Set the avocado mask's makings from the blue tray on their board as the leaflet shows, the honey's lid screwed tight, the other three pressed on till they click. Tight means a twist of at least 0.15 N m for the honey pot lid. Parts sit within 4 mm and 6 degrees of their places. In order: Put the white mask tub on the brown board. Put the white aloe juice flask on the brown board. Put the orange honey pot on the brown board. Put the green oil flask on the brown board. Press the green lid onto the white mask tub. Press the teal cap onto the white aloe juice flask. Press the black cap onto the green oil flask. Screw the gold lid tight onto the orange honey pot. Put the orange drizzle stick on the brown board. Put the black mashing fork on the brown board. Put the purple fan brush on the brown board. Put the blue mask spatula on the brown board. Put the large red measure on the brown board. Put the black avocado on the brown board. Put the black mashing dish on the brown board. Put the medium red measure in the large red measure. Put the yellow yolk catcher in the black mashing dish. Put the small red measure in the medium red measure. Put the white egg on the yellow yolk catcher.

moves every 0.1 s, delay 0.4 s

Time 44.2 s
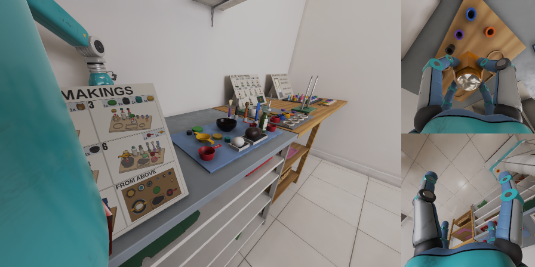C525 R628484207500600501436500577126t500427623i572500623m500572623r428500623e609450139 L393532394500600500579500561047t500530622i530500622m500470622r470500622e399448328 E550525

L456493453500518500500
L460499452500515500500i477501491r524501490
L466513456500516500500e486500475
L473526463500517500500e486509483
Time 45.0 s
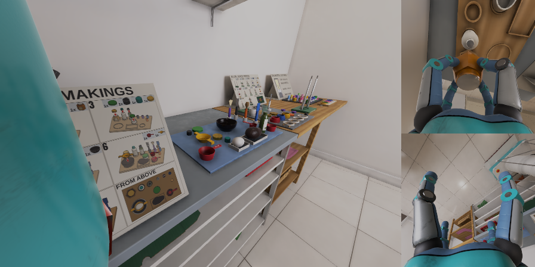C525 R628484207500600501436499577126t500427623i572500623m500572623r428500623e609450140 L356533359500600501599500517047t500530622i530500622m500470622r470500622e386441306 E550525

Li477501491r524501490
Li477501491r524501490
Li477502491r524501490
Li477502491r524502490e504497506
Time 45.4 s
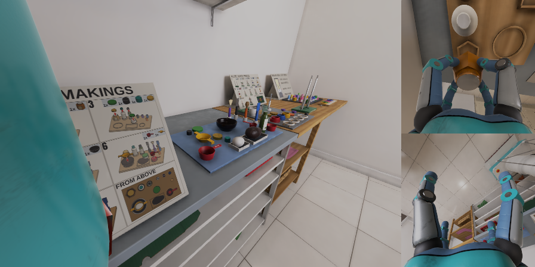C525 R628484207500600501436499577126t500427623i572500623m500572623r428500623e609450140 L353540355500600501600500509047t500530622i530500622m500470622r470500622e385443305 E550525

Li477502491r524502490e508494511
Li477502491r524502490e509494514
Li477502491r524502490e509494513
L500498499i477502491r524502490e509496513
Li477502491r524502490e509496512
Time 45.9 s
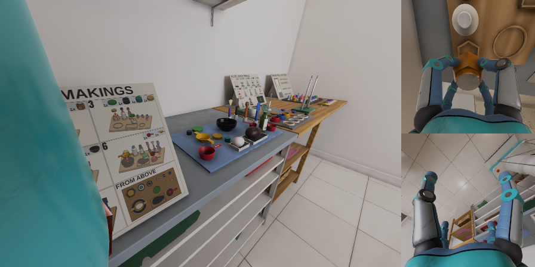C525 R628484207500600501436499577126t500427623i572500623m500572623r428500623e609450140 L353540355500600501600500509047t500530622i530500622m500470622r470500622e387442308 E550525

Li477502491m499523491r524502490e509497512
L500498500i477502491m499523491r524502490e509498512
Li477502491m499523491r524502490e508499511
Li477502491m499523491r524502490e508499510
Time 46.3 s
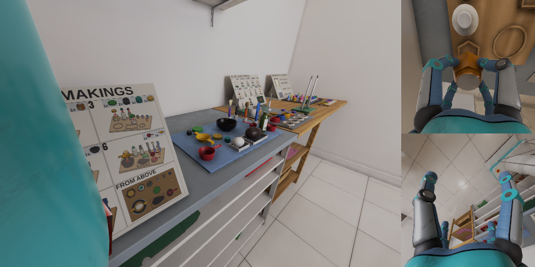C525 R628484207500600501436500577126t500427623i572500623m500572623r428500623e609450140 L353540355500600501600500509047t500530622i530500622m500470622r470500622e391440313 E550525

Li477502491m499523491r524502490e508499510
Li477502491m499523491r524502490e507500510
Li477502491m499523491r524502490e507500509
Li477502491m499523491r524502490e507501509
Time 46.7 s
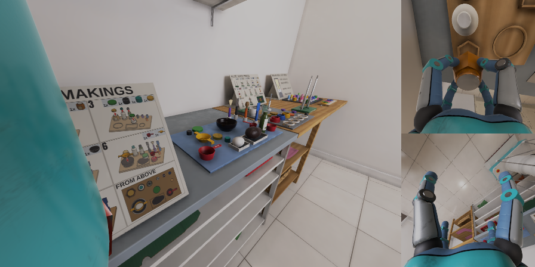C525 R628484207500600501436500577126t500427623i572500623m500572623r428500623e609450140 L353540355499600501600500509047t500530622i530500622m500470622r470500622e394439318 E550525

L500498499i477502491m499523491r524502490
Li477502491m499523491r524502490e506502508
Li477502491m499523491r524502490
L499503499500501499500i477502491m499523491r524502490e504505508
